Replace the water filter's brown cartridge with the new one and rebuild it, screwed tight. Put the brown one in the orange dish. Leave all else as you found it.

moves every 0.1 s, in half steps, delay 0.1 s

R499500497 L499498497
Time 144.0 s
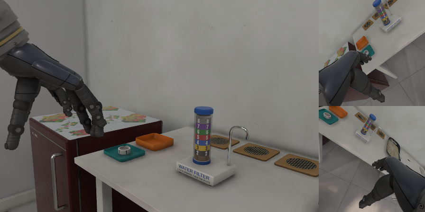C511 R454530348500600500577500564096t515488623i521606624m504606625r487607622l472604602e376525334 L418542427500600500423500436096t515512623i521394624m504394625r487393622l472396602e355546381

hold
Li501500500r500511501l500502501
Li502500500m501500500r500542494l502524507
Lm502500500r502564467l506554496
Li502500500r503553448l507562468
Lr502525452l504540454
Ll502514464
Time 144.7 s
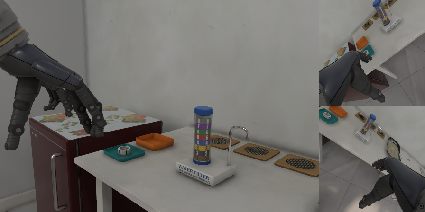C511 R454530348500600500577500564096t515488623i521606624m504606625r487607622l472604602e376525334 L418542427500600500423500436096t515512623i523395624m506394625r490460582l478458588e355546381

hold
Lr500500498l501500497
Lr500500499l501500498
Ri501500500r500489501l500498501 Ll501500498
Ri502500500m501500500r500458494l502476507
Rm502500500r502436467l506446496 Ll500500498
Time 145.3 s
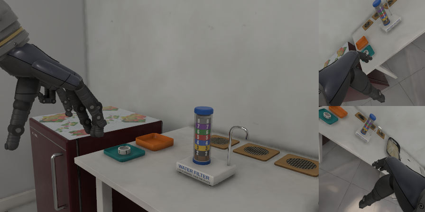C511 R454530348500600500577500564096t515488623i522605624m504606625r487601622l472603603e376525334 L418541427500600500423500437096t515512623i524395624m506394625r490460566l479462562e355546381

Rm502500500r503447447l507438468
Ri501500500r502475452l504460454
Ll500499499
Rl501500485
Rr500500498l501500497
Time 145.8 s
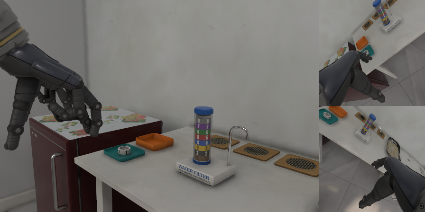C511 R454530348500600500577500564096t515488623i524605624m506606625r490540568l478539564e376525334 L418541427500600500423500437096t515512623i524395624m506394625r490460566l478461560e355546381

R499492497r500500499l501500498 L499494497
R499478497e501480503 L499480497e502482501
R499464497l500500498e500464500 L498462499e500464500
R499456497l500500498e501458498 L498454499e500456500
R499460497e501460498 L499458497e500458500
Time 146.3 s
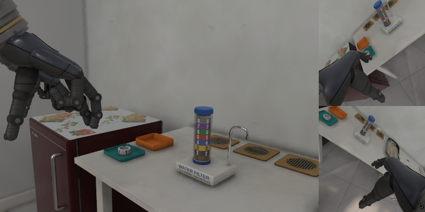C511 R455525348500600500577500564096t515488623i524605624m506606625r490540567l479539562e377521335 L418537427500600500423500437096t515512623i524395624m506394625r490460566l478461560e355542381

R499470497e499466497 L499468497e496466498
R498484499 L499486497e496482498
hold
hold
hold
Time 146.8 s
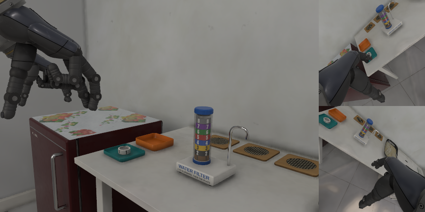C511 R454519348500600500577500564096t515488623i524605624m506606625r490540566l478539560e376514334 L418531427500600500423500437096t515512623i524395624m506394625r490460566l478461560e355535381

hold
hold
B504500500
R499500497 B510501501
B519503502
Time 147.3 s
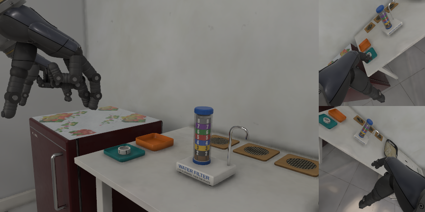C511 R455519349500600500577500564096t515488623i524605624m506606625r490540566l478539560e378514336 L419530428500600500423500436096t515512623i524395624m506394625r490460566l478461560e356535382

B527504503
B534504503
B540505504
L501498498 B545506504
B550506505
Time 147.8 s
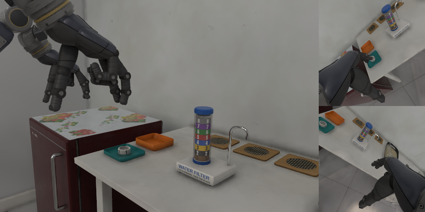C511 R467519364500600500576500565096t515488623i524605624m506606625r490540566l478539560e387514347 L430531442500600500424500435096t515512623i524395624m506394625r490460566l478461560e365535393

B553506505
B555507505
B556507505
B557507506
B556507506
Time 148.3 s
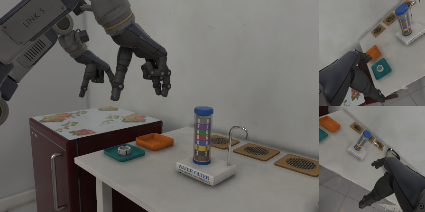C511 R489519391500600500575500566096t515488623i524605624m506606625r490540566l478539560e411514374 L450531468500600500425500434096t515512623i524395624m506394625r490460566l478461560e388535420

B554507505
B550506505
B546505504
B540505504
B534504503
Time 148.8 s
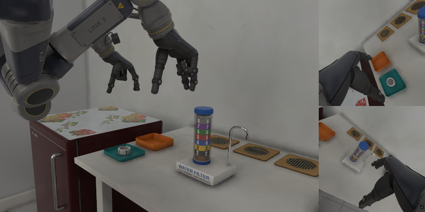C511 R506519413500600500574500568096t515488623i524605624m506606625r490540566l478539560e428514395 L465531490500600500426500433096t515512623i524395624m506394625r490460566l478461560e404535440

B527503503
B520502502
B512502501
hold
hold
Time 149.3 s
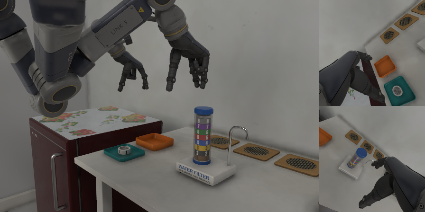C511 R512519421500600500573500568096t515488623i524605624m506606625r490540566l478539560e434514402 L471531498500600500427500432096t515512623i524395624m506394625r490460566l478461560e410535447

Rt500501500i500499500m500499500 L499498495t500499500i500501500m500501500 B500500500
R502500501500504500500t500509501i500488501m500491500 L507504492498500499500t500491501i500512501m500509500
R507504509500508500500t500512501i500485501m500488500 L518512492495500497500t500489501i500515501m500512500
R510504515500516500500t500515501i500486500m500488500 L532522484489500491500t500487501m500512500
R510504518500524500500t500510500i500496500m500489500 L544530472486500487500t500495500m500505500
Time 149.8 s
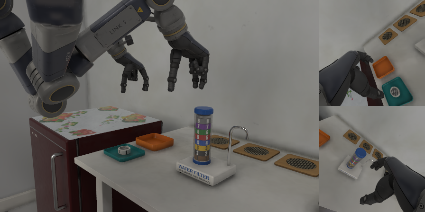C511 R513520423500600500578500563079t515499624i524591625m506595625r490540566l478539560e433514402 L475533495503600495427499432080t515501624i524409625m506405625r490460566l478461560e410535446

R510502522500530500500t500505500i500497500m500495500 L553538464484500484500t500495500m500505500
R513504526501534498500t500502500m501500500 L561542459481500482500t500492500i500504500m500505500r500500499l501500499
R514504527501536498500m500499500 L564544459479500481500t500498500i499500500m500503500l501500500
R516506528500536500500m500498500 L565546460480498479500i500499500
R516506528500536500500 L565546460482498480500i500498500
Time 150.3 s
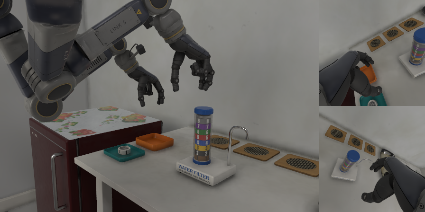C511 R516521430500600500594500535069t515505624i524588625m506590625r490540566l478539560e432513402 L492545485520595477427499432070t515495624i523411625m506410625r490460566l479461560e408537441

R516504528500536500500e501484514 L564546459481500482500
R514504527501534498500e504480516 L563546460481500482500
R514504527501534498500 L562548462482500483500
R514506527500536500500 L554550467486500485500
R514506527502536501500 L546552473490500489500
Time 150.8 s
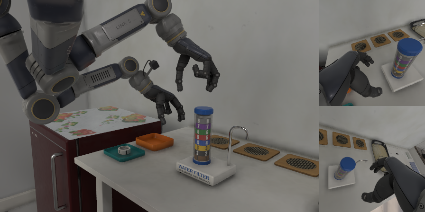C511 R520522438500600500600500506068t515505624i524588625m506588625r490540566l478539560e432509405 L508557475533587462426498432072t515497624i524410625m506410625r490460566l479461560e408538438

R515506530502536501500 L538554478494500494500
R514506527500536500500 L532554484
R514506527500536500500 L527552486
R514506527501536498500 L520544489
R514510527501536498500 L514530492
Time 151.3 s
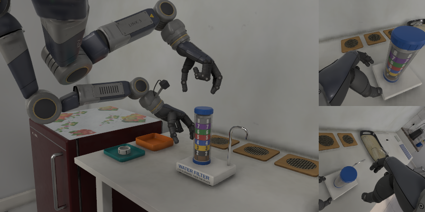C511 R525524446500600500596500471068t515505624i524588625m506588625r490540566l478539560e439504411 L518572470536584459426498432072t515497624i524410625m506410625r490460566l479461560e411537437

R513516529502534501500 L509518493
R515520530502534501500
R516522528500536500500e545464522 L499500497
R515520522500532500500e545468517
R509516519500526500500e546474513
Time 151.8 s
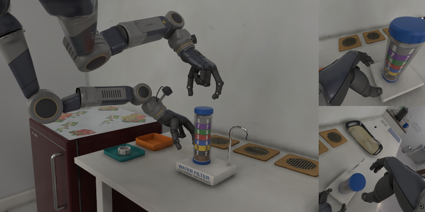C511 R529530455500600500579500439068t515505624i524588625m506588625r490540566l478539560e452495418 L520576469536584459426499432072t515497624i524410625m506410625r490460566l479461560e411537437

R506512513501520498500
R503506506503512499500
R502502501
hold
R499498497500500500500
hold
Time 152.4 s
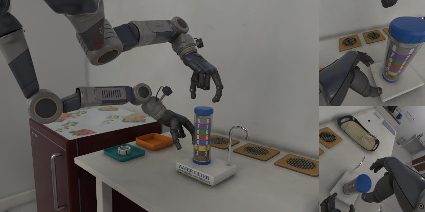C511 R531532458500600500573500431068t515505624i524588625m506588625r490540566l478539560e457492419 L520576469536584459426499432072t515497624i524410625m506410625r490460566l479461560e411537437

hold
hold
hold
R498498496
L499496497
R498500496
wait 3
R498502499t500503500i500498500m500498500r500500499l501500499 L500502496
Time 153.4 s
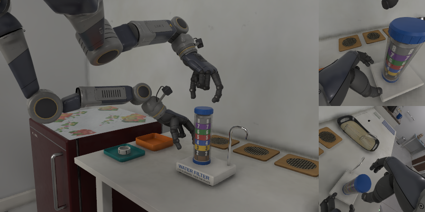C511 R530532457500600500573500431068t515505624i524588625m506588625r490540566l478539560e457493419 L520575469536584459426499432072t515497624i524410625m506410625r490460566l479461560e411537437

R498508499t500508500i500496500m500496500r500500498l501500498 L504506493
R499518497t500503500i500498500m500498500r500500499l500500499 L509514489
R499526497t500499500i500501500m500501500r500500501 L510518487
R498528499t500496500r500500501l500500501 L511520485
R498528499 L511520485
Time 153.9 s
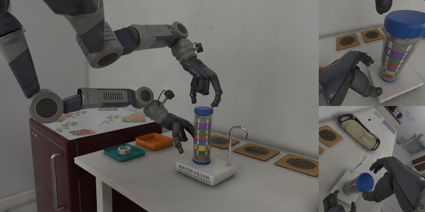C511 R530538458500600500573500431064t515508624i524587625m506587625r490540566l478539559e457495418 L522580467536584459426499432072t515497624i524410625m506410625r490460566l479461560e413537437

R499526497 L508518491
R499522497 L503516495
R498516499 L500512496
R498508499t500504500i500496500m500496500 L500510496
R499504497t500512500i500488500m500488500 L499512495m500499500
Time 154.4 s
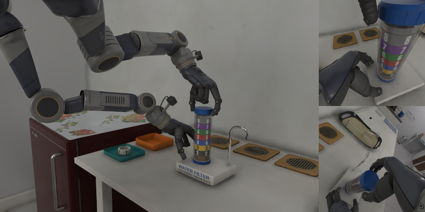C511 R530543458500600500573500431065t515507624i524587625m506587625r490540566l478539560e458497417 L524583466537584460427500432071t515497624i524410625m506411625r490460566l479461560e414536437

Ri500488500m500488500 L499512495m500498501
R499500497500492500500t500511500i500496500m500488500 L499512495
R498500499500482500500t501509499i499497500m500497499l500500499 Lm500497502
R497500501500472500500t501528494i499488498m500489496r500500498l501500498 Lm499497502
R500500500500464500500t502545486i498477496m500480493r500500497l501500497e468518491 Lm499497502
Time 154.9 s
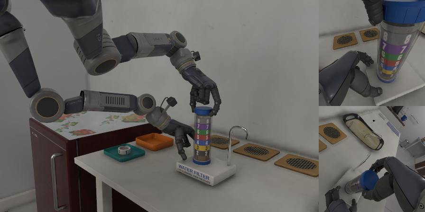C511 R530543457500600500580500441053t519514625i523582626m505581626r490540566l478539559e455500416 L524583466537584460427501432072t515497624i524410625m507411625r490460566l479461560e414536437

R502500501500452500500t500547483i499473494m500477492 Lm498497501
R502498501502444501500t499548482i499471494m500475492r500500497l501500497 Lm498497501
R502498501502440501500r500500497
R502500501500440500500t499547482l501501498 Lm498497501
R502500501501452498500r500500497l500500498
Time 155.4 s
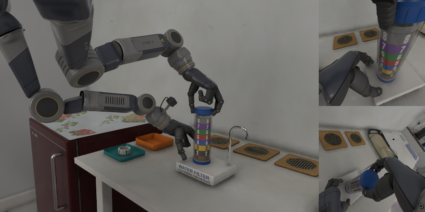C511 R530543457499600500598501481051t516515625i524582625m505580625r490540561l479539555e447506412 L524583465538584460427501432072t515497624i524410625m507410625r490460566l479461560e414536437

R500500500500468500500 Lm498496501
R498500499500484500500t504548482i497473494r500501497l500500498
Lm497496501
hold
Rt505548482r500501498l500501499
R499500497500498500500t504538489i498479496m500480494r500501499 Lm498495502
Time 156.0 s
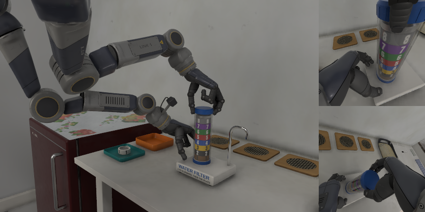C511 R530543458500600501600500501051t513515624i524581626m505580625r490541558l479540552e444510409 L524583465538584460427501432072t515497624i524410625m506410625r490460566l479461560e414536437

R501500498500488500500t501513498i499493499m500493499r499500500e495496501 L495510497m498495502
R500500500500474500500t500499500i500501500m500501500r500499501l500499501
R498500499499456502500 L495506497498500503500
R498500499499438502500 L497502498
R498500499500420500500t502511500i500496500m501496500r500500508l501499507 L497498498
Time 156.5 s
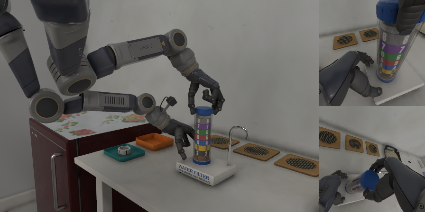C511 R530543458499600500594501533056t513512624i524583625m505583625r490540558l478539553e443511407 L524583465537584460427500432072t515497624i524410625m506409626r490460566l479461560e413537437

R499500497500410500500t503520498i499492500m501492499r500501505l501500504 L498496499m498496500
R499498497500404500500t503529495i499487499m501488498r500501501l501501501 L497494501
R500498500502402501500t502529493i499486498m500487497r500500497l501501497 Lm500499499
R499498502503404499500r500500497e572492512 L498496499m502503499
R497498501503404499500m500487497r500500497l500500498 Lm502504499
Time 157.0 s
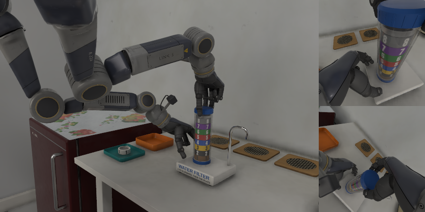C511 R531543457499600499542501591052t515515625i524582625m506581625r490540561l479540555e452514407 L524582465536584460427499432074t515497624i524410625m504406626r490460566l479461560e413536437

R497498501502402501500l500500498
R497498501502402501500r500501497e592468510
R497498501502404501500t502529494l500501498
R497496501502406501500
R496496500502416501500r499501499
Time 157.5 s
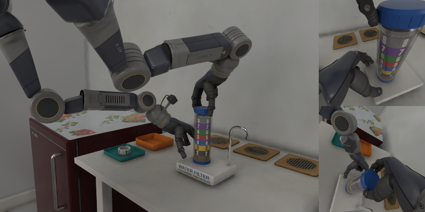C511 R531544457500600499454500589052t514514624i524582625m506581625r491541557l479540552e475508409 L524582465536584460427499432072t515497624i524410625m506409625r490460566l479461560e413537437

R496496500503430499500t501522496i499491499m500491498
R496496500503448499500t500508500i500497500m500497500r500501500
R496496500502468501500t500499500i500501500m500501500r501499500
R497498498500498500500t500498500i500502500m500502500
R497498498500524500500t500498500i500504500m500504500
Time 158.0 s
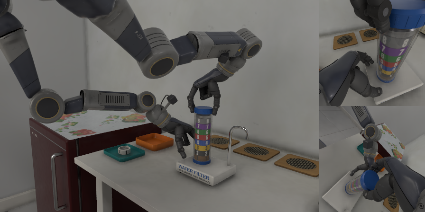C511 R531543458500600500418500557056t514511625i524583625m506582625r491541557l479541552e490500407 L524582465536584460427499432072t515497624i524410625m506409625r490460566l479461560e413537437

R497498498500550500500t500497500i500505500m500504500e455524509
R496500500500572500500t501494500i500504500m500504500r500499502l500499504
R497500498500590500500i500501500m500501500r499499506l500499503
R498500499498602499500t501498500r499500505l500499506e409540500
R498500499498608499500r499500504
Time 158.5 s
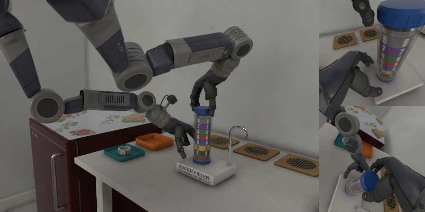C511 R530543458500600500466500594066t514506625i524587625m506586625r491540560l478540554e476507409 L524582465536584459427499432072t515497624i524410625m506409625r490460566l479461560e413537437

R498500499500610500500i499499500r500500502l501499504e402526493
R499500497500608500500t500501500r500500502l500500502
R498500499498608499500r500500502
R498498499498604499500r500500502l500500501e431498495
R498498499498600499500r500500502
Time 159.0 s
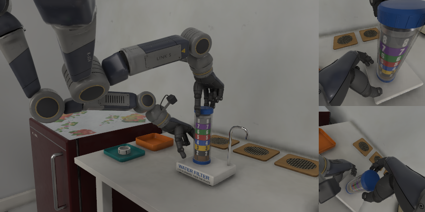C511 R530543457499600500570501571065t515507625i523586625m506586625r490540565l478539559e447514406 L523582465536584459427499432072t515497624i524410625m506409625r490460566l479461560e413537437

R499498502498598499500
R499498502498596499500
R499498502498596499500
R500498500498600499500
R501496498498600499500
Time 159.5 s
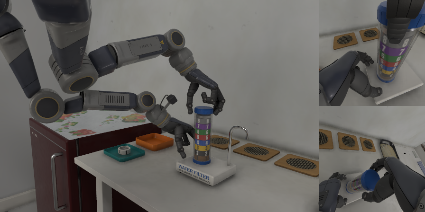C511 R530544458499600500599501486064t515507625i523586625m506586625r490540566l478539560e445507411 L524582465536584459427499432072t515497624i524410625m506409625r490460566l479461560e413537437

R501496498498590499500e557444538
R501496498498572499500t500507500i500495500m501495500
R499496497501550498500t500510500
R500498496501524498500t500504500i500495500m500495500
R498498496500494500500t500499500i500495500m500499500
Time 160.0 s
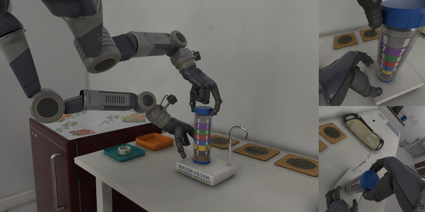C511 R531543458500600500575500434056t514511625i523582625m507582626r490540566l478539560e456497417 L524582465536584459427499432072t515497624i524410625m506409625r490460566l479461560e413537437

R497500498501466503500t502507499i500497500m500496499r500500499
R497500498502442501500t501518498i500493500m500492499r500500497l501500497
R498500499502422501500t502526496i499488499m500488498e446540473
R498500499500406500500t501523496m500488497r500500497
R499500497500400500500t501525496i499485498m499486497r500500497l501500497e477554461
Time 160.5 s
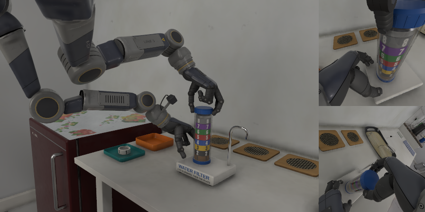C511 R530543457499600500599501487053t515514624i523582626m506581625r490540563l479539557e444506411 L523582465536584459426499432072t515497624i524410625m506409625r490460566l479461560e413537437

R500500500500400500500e508566454
R498500499500400500500r500500497
R498500499502400501500t501525495r500500497l500500498
R497500501502398501500
R496500500502396501500
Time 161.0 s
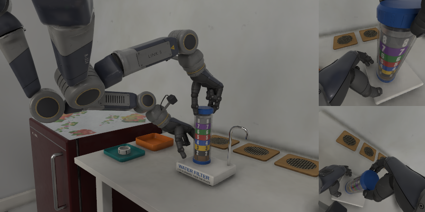C511 R531543457500600500568501573052t515513624i523581625m506580625r490540559l479539554e450517404 L524582465536584459427499432072t515497624i524410625m506409625r490460566l479461560e413536437

R496500500502392501500r500501498l500501498
R496500500502390501500e586478516
R497498498502390501500
R496498500502390501500
R496498500503392499500m501488497r499501499l500501499
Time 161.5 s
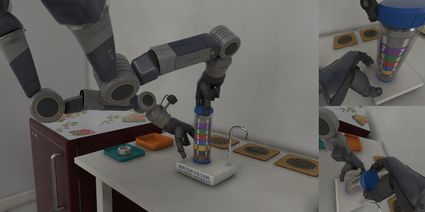C511 R531543458499600499483500598052t514513624i523580625m505580625r491541557l479540552e468514406 L524582465536584460427499432072t515497624i524410625m506409625r490460566l479461560e413536437

R497498498503402499500e589448503
R497498498500416500500t502521497i499490499m500491498l500501500
R497498498500438500500t501508500i500496500m500496500r501500500l500500501
R498498496502460501500t500499500i500501500m499500500r501499501l500499501
R498498496502480501500t500498500i500502500m500502500
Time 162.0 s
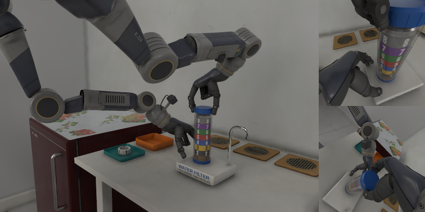C511 R530543458500600500417500556054t514511624i523581626m506580626r491541557l478541552e492500406 L524582465536584460427499432072t515497624i524410625m506409625r490460566l479461560e413536437

R498498496500494500500t500497500i500503500m500503500
Rt500496500i500504500m500504500
Rt500496500i500504500m500505500r500499502l501499502
Rt501498500m500503500r499501505l501498503
Ri500501500r499500505l501499505
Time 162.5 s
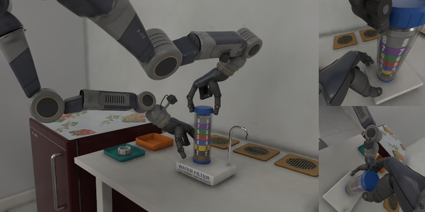C511 R530543457499600500416500554064t514507624i523586626m506586626r491540559l479539554e492500406 L524582465536584460427499432072t515497624i524410625m506409625r490460566l479461560e413536437

R497500501r500500504
R496498502m501500500r500499503
Rr500500502l500500502
Rr500500502
Rr500500502l500500502
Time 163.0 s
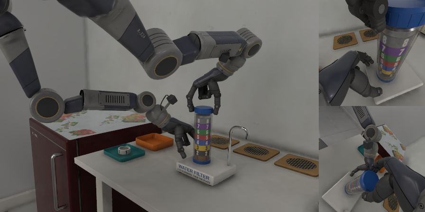C511 R530543458499600500416500554065t515507624i523586626m507586626r490540565l479539558e492499406 L524582465536584460427499432072t515497624i524410625m506409625r490460566l479461560e413536437

Rr500500502
R499500497500506500500
R499500497500518500500
R497498498500538500500
R497498498500558500500
R498500499498578499500e430542505
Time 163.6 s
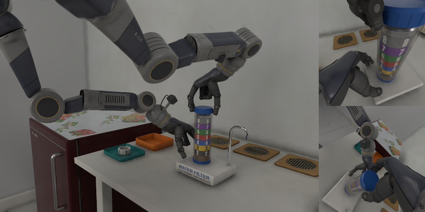C511 R530543458499600500425500566065t515507624i523586626m507586626r490540566l479539559e489503406 L524582465536584459427499432072t515497624i524410625m506409625r490460566l479461560e413536437

R498500499498596499500
R497500498498606499500
R497498498500608500500e406538491
R498498499500608500500
R498498499498608499500
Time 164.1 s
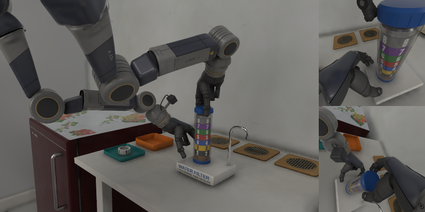C511 R530543458499600500515500599065t515507624i523586626m507586626r490540566l479539559e461517405 L524582465536584459427499432072t515497624i524410625m506409625r490460566l479461560e413537437

R498500499498608499500e426506491
R500500500498606499500
R499498502498604499500
R499498502498600499500
R499498502497600498500
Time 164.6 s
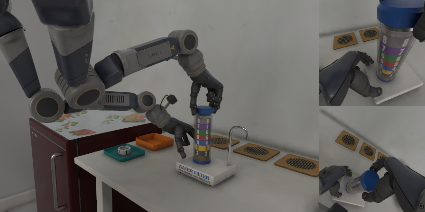C511 R530543458498600500588501548065t515507624i523586626m507586626r490540566l479539559e447516404 L523582465536584459427499432072t515497624i524410625m506409625r490460566l479461560e413536437

R498498499497604498500
R498496499498606499500
R500496500501596498500
R501496498499578497500t500505500i500496500m500495500
R500496496498556499500e547452527
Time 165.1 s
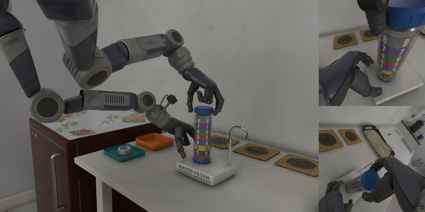C511 R530543458500600500587500450064t515507624i523586626m507586626r490540566l479539559e455503414 L524582465536584459427499432072t515497624i524410625m506409625r490460566l479461560e413536437

R500496496500534500500t500505500i500495500m500495500
R499498497502504501500t500504500i500495500m500495500
R498500499502474501500t500499500i500495500m500500499
R496500500502448501500t500504500i500498500m500498499
R497500498500428500500t500514498i500495499m500493498r500501498l500501498
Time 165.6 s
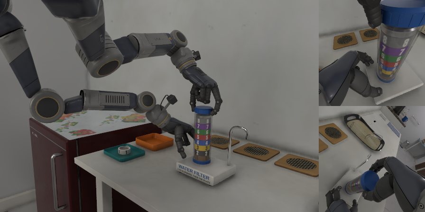C511 R531543458500600500583500445056t515510624i524581626m507582625r490540566l479539559e454503414 L524582465536584459427499432072t515497624i524410625m506409625r490460566l479461560e413536437

R497500498500410500500t501524497i499490499m499488498r500500497l501500497e450548466
R498500499500398500500t501525496i499488499m499487498
R499500497500396500500i499486498m500485497r500500497l501501497e491552460
R499500497500396500500t501524495r500500497l501500497
R498500499502396501500m500486497
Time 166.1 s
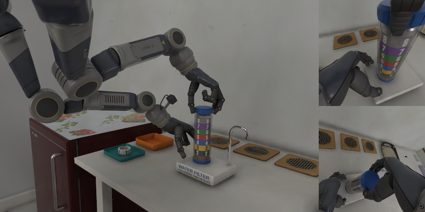C511 R530543458499600499595501530052t516513624i524580625m506581625r490540562l479540556e447516404 L523582465536584459427499432072t515497624i524410625m506409625r490460566l479461560e413536437

R498500499502396501500t500525495r500500497l500500498
R498498499500392500500
R498498499500390500500
R498498499502390501500r499501498l500501498
R498498499502390501500
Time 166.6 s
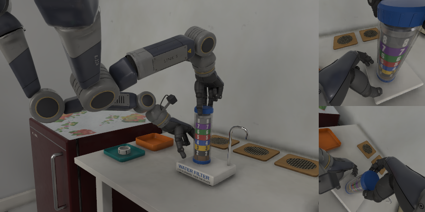C511 R530543458500600499526501597052t515512624i524579625m506580625r491540559l479540553e464517404 L523582465536584460427499432072t515497624i524410625m506409625r490460566l479461560e413536437

R500498500502390501500e598456515
R500498500501390503500i499488499m500488498r500501498l500501499
R500498500501400503500
R501498498502414501500t499523497i499490499m500490498r500501499
R498498499500436500500t499509499i499496499m500496499
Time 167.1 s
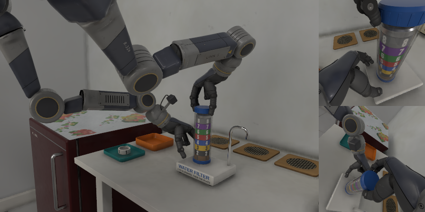C511 R530543458500600500434500575053t516512624i524579625m506580625r490541556l478541551e488505405 L524582465536584460427499432072t515497624i524410625m506409625r490460566l479461560e413536437

R498498499500458500500t500499500i500500499m499500500r500499501l500499501
R498498499500488500500t500498500i500502500m500502500
R498498499499516502500t499497500i500503500m500503500
R498498499499544502500t499496500i500504500m500504500e465524505
R497498498498566499500t499496500i500504500m500504500r500500503l501500502
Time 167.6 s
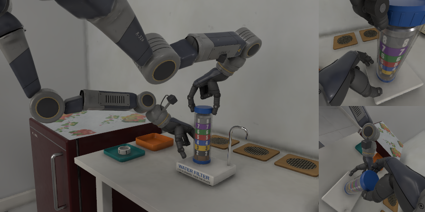C511 R531543458499600500424499565058t517509624i524582625m506582625r490540557l478540552e488504406 L524582465536584459427499432072t515497624i524410625m506409625r490460566l479461560e413537437

R495500497498586499500t499498500r500499504l500500503
R497498498500602500500t499500500l500499503
R499498497500608500500m500501500r500500505l501498503e409540493
R499498497498608499500l501498503
R498500499497608501500
